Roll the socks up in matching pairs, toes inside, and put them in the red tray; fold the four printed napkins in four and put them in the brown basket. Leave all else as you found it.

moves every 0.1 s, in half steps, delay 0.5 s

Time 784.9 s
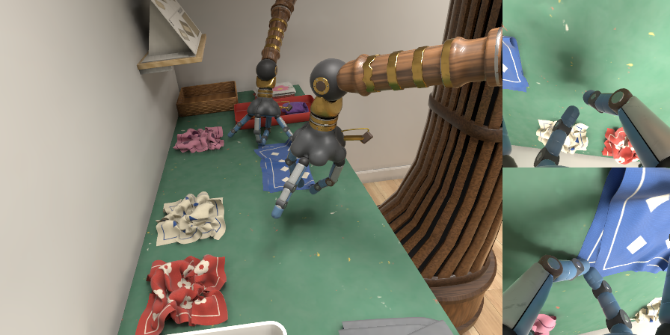C531 R493654550485593467460463416006t500486677i645500659m500512675r354500657e543522645 L523622423487598511575517436017t500508678i646500657m500471679r354500657e616524359

R502472500504500498500
R502484500
hold
R502498502
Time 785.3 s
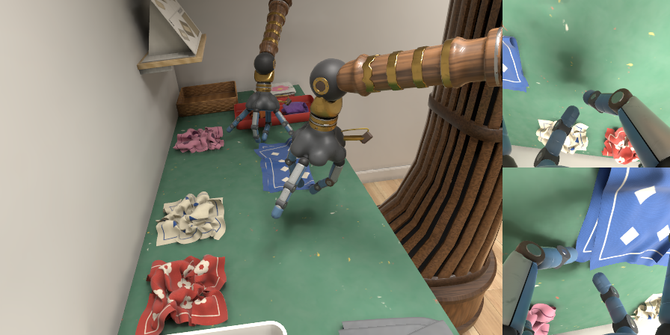C531 R493647550485594470460467415039t500470679i645500659m500528679r354500657e541516644 L523622423487598511575517436017t500508678i646500657m500471679r354500657e616524359

hold
R502500500
R497506488500496500500
R490510475498490500500
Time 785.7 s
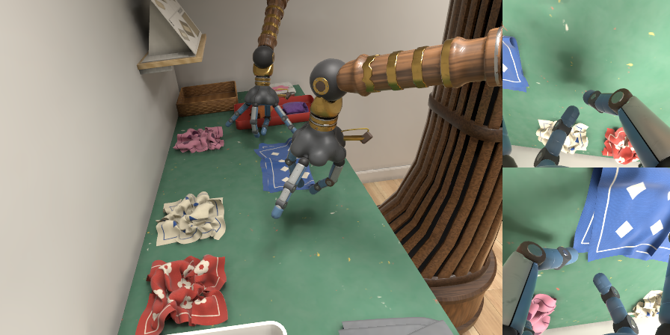C531 R493643550487595472459469414039t500471679i645500659m500529679r354500657e540513644 L523622423487598511575517436017t500508678i646500657m500471679r354500657e616524359

R488512467498488500500
R488514467498488502500
R490514469498490502500
R490512471498490502500e486514467
R488512471498488502500e486514465
